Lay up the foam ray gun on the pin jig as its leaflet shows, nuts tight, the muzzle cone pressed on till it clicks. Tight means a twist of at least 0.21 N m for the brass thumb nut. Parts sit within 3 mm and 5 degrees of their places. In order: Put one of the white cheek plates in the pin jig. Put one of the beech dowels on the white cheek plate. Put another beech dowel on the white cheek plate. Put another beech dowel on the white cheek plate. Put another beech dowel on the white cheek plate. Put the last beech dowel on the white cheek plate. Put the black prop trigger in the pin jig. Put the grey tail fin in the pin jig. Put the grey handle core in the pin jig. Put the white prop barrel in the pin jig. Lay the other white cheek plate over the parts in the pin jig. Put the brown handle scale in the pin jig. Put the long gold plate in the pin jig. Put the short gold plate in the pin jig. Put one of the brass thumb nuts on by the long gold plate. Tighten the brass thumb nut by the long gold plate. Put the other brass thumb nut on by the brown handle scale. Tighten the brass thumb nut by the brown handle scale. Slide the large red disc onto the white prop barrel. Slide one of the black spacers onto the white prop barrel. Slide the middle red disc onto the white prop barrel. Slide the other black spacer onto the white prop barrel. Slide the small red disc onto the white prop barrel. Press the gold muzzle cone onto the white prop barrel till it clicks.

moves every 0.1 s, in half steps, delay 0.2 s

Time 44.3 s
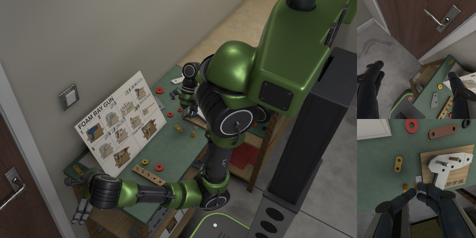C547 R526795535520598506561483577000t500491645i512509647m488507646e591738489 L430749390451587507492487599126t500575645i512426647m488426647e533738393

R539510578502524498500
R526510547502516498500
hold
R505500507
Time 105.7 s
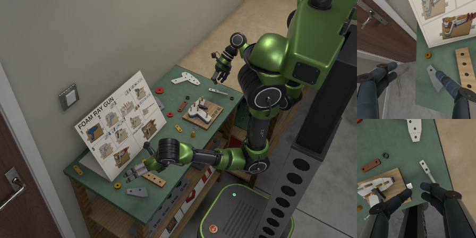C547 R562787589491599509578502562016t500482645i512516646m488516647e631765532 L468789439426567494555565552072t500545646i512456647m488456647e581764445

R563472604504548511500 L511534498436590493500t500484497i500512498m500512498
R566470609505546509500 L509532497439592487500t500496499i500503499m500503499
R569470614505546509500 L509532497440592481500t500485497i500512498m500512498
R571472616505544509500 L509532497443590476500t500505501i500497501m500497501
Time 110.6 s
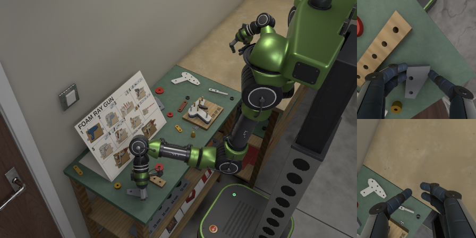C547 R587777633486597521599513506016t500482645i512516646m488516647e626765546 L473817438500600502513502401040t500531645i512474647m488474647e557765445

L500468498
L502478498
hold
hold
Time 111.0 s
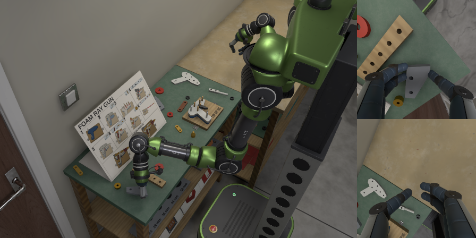C547 R587777633486597521599513506016t500482645i512516646m488516647e626765546 L473812438500600502513502401040t500531645i512475647m488474647e556764445

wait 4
L502498498
hold
hold
L511484520500516500500
L521470544500532500500
L537464580500548502500
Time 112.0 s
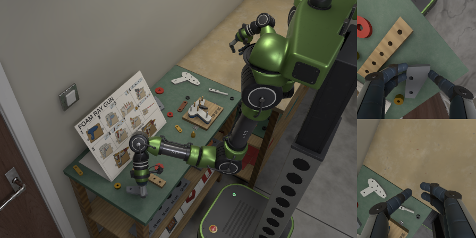C547 R587777633486597521599513506016t500482645i512516646m488516647e626765546 L473812438500600502512502401040t500531645i512475647m488474647e557765445

L548468606500558502500
L558472622500562500500
L561472628500566498500
L561472628502568498500
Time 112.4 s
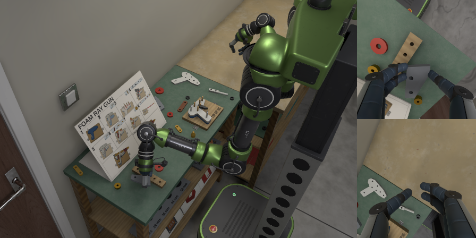C547 R587777633486597521599513506016t500482645i512516646m488516647e626765546 L479806453500600502484502401040t500531645i512475647m488474647e564765445

L561472628502572498500
L563470627502576498500
L563468627502580500500
L563466627502582500500
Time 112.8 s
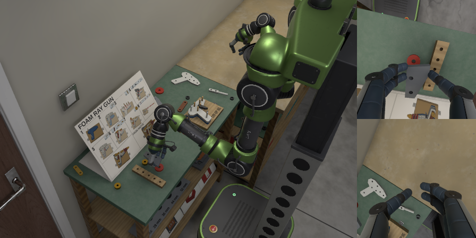C547 R587777633486597521599513506016t500482645i512516646m488516647e626765546 L489801475501600501446501416040t500531645i512475647m488474647e569765443

L563466627502584498500
L561466628502584498500
L560468630502584498500
L558474630504582499500
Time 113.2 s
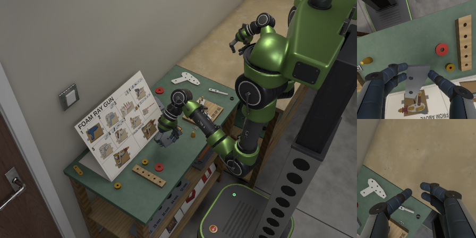C547 R587777633486597521599513506016t500482645i512516646m488516647e626765546 L500796497501600500413501451040t500531645i512475647m488474647e568765443

L558480632502580498500
L558486632502576498500
L556490634502572498500
L553498629502566498500
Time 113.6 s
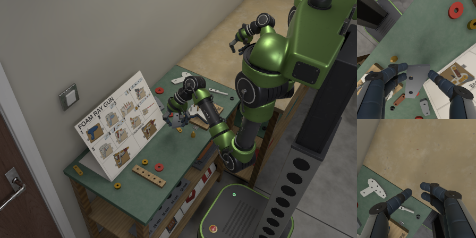C547 R587777633486597521599513506016t500482645i512516646m488516647e626765546 L510792519502600499400502497040t500531645i512475647m488474647e565765450

L548504622502562498500
L539512602502556498500
L531516580502548498500
L518514548504532499500
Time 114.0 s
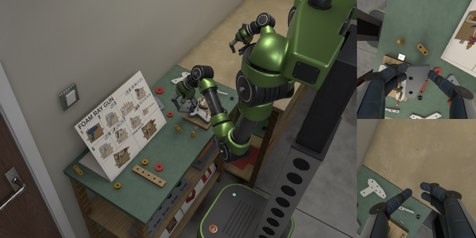C547 R587777633486597521599513506016t500482645i512516646m488516647e626765546 L518792541502600498407502535040t500531645i512475647m488474647e562764460

hold
L503502505502506500500
hold
hold
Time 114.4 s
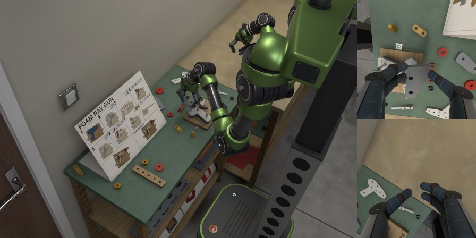C547 R587777633486597521599513506016t500482645i512516646m488516647e626765546 L521794549502600499414502552040t500531645i512475647m488474647e562763462

hold
L498502498502500500500
L499506496
L499510496
L499512496
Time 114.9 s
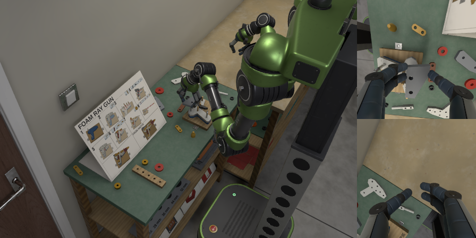C547 R588777633486597521599513506016t500482645i512516646m488516647e626765546 L521794550502600499415502552040t500531645i512475647m488474647e562763462

hold
hold
hold
hold
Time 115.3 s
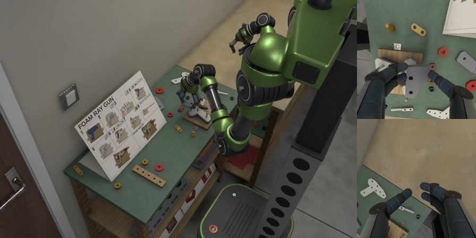C547 R587777633486597521599513506016t500482645i512516646m488516647e626765546 L521796549502600499415502552040t500531645i512475647m488474647e562763462

L501504496505500497500
L499510494507500495500
L499514494507500495500
L499514494507500497500
L499512496
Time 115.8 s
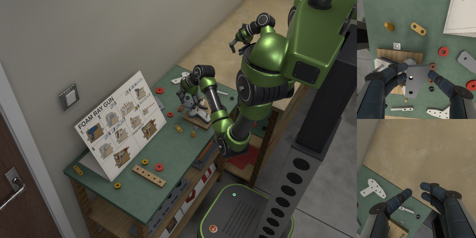C547 R587777633486597521599513506016t500482645i512516646m488516647e626765546 L521797549504600502415502552040t500531645i512475647m488474647e562764460

L499512496
hold
hold
hold
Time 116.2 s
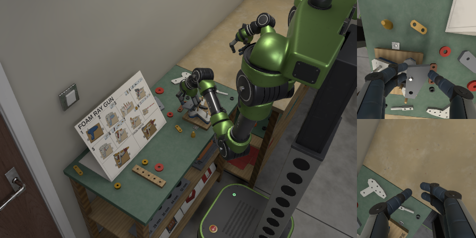C547 R588777633486597521599513506016t500482645i512516646m488516647e626765546 L521799549504600504415502552040t500531645i512474647m488474647e562764459

L503508496495500503500
L502514498491500505500
L502522498491500505500
L500524498
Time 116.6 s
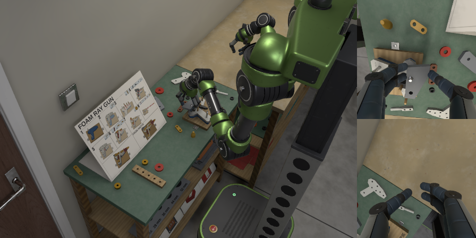C547 R588777633486597521599513506016t500482645i512516646m488516647e626765546 L521800549504600503415502552040t500531645i512474647m488474647e562764459

L500526498
L500524498
L501516496
hold
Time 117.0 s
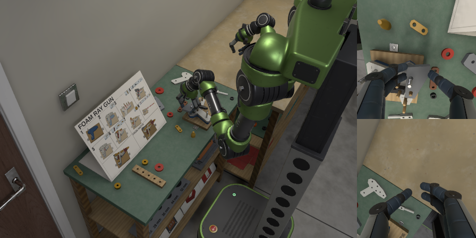C547 R587777633486597521599513506016t500482645i512516646m488516647e626765546 L521805549502600500415502552040t500531645i512474647m488474647e562764460

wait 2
Lt500494499i500506499m500506499
Lt500499500i500501500m500501500
L500500498t500501500i500498500m500498500
Lt500502500i500497500m500497500
Lt500502500i500497500m500497500
